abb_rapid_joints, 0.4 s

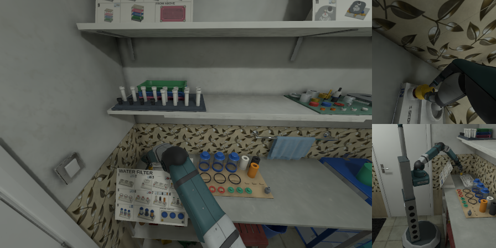R joints -19 56 77 6 -26, 737 237 100, 21 -21 -96, 77 64 3, 4, tips 15 34 125, 16 60 126, 7 45 62. Torso joints 731. Base. Camera 27 149 847, 83 -23 -50, -27 -96 0
MoveAbsJ [-19.4,56.0,76.6,5.6,-26.2], vmax, fine, tool0;
g_MoveTo 3.9;
Set_thumb [15.2,33.6,124.5];
Set_index [15.5,59.7,125.8];
Set_middle [6.9,45.3,62.5];
Set_torso [730.8];
Set_base [0.0,0.0,0.0];

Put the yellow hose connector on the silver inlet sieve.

MoveAbsJ [-19.4,57.2,76.3,4.6,-26.2], vmax, fine, tool0;
g_MoveTo 0.0;
Set_thumb [16.1,41.8,122.4];
Set_index [16.7,52.5,123.0];
Set_middle [6.9,45.3,62.4];
Set_base [0.2,0.0,0.0];
